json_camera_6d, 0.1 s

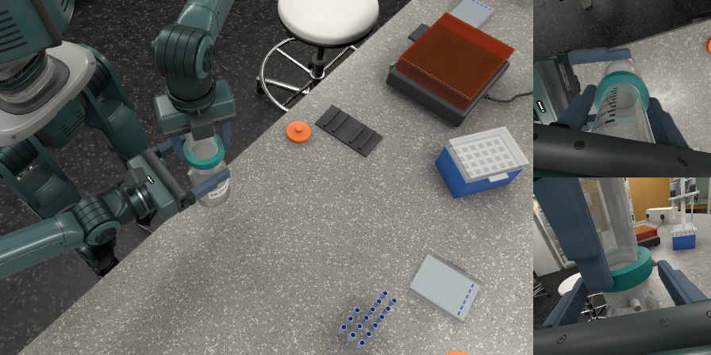R -104 -38 796, 79 -51 35, 61 69 -37, 88. L -106 -54 764, -1 50 87, 94 -28 17, 66. Base. Camera 1743, 2 -50 -87
{"right": {"position": [-0.104, -0.038, 0.796], "rotation": [0.050, -0.509, -0.860, 0.614, 0.694, -0.375], "gripper": 0.088}, "left": {"position": [-0.106, -0.054, 0.764], "rotation": [-0.330, -0.818, 0.471, 0.944, -0.281, 0.172], "gripper": 0.066}, "base": [0.000, 0.000, 0.000]}

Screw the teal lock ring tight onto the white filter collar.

{"right": {"position": [-0.104, -0.038, 0.797], "rotation": [0.050, -0.509, -0.859, 0.614, 0.694, -0.375], "gripper": 0.060}, "left": {"position": [-0.106, -0.054, 0.763], "rotation": [-0.331, -0.818, 0.471, 0.944, -0.282, 0.173], "gripper": 0.057}, "base": [0.000, 0.000, 0.000]}
